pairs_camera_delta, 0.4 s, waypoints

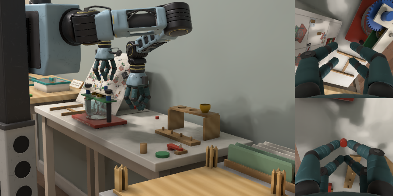R -37 32 1677, 0 98 19, 76 -13 64, 11, tips 19 -14 130, 19 13 131, -19 6 131, -19 -6 131. L -188 -93 1931, 0 98 18, -55 15 -82, 22, tips 19 19 131, 19 -19 131, -19 -19 131, -19 19 131. Base. Camera 430, 0 -98 -18

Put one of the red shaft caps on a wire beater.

R: position x=-98 y=-99 z=+54 rotation rx=-0.4 ry=+5.8 rz=+1.0 grip=-11 thumb thumb_x=+0 thumb_y=+4 thumb_z=-1 index index_x=+0 index_y=-6 index_z=-2 middle middle_x=+0 middle_y=-8 middle_z=-3 ring ring_x=+0 ring_y=+8 ring_z=-3 | L: position x=+0 y=+0 z=+1 rotation rx=+0.0 ry=+0.0 rz=-0.1 grip=+1 thumb thumb_x=+0 thumb_y=+0 thumb_z=+0 index index_x=+0 index_y=+0 index_z=+0 middle middle_x=+0 middle_y=+0 middle_z=+0 ring ring_x=+0 ring_y=+0 ring_z=+0 | base forward=+0 left=+0 turn_left=+0.0
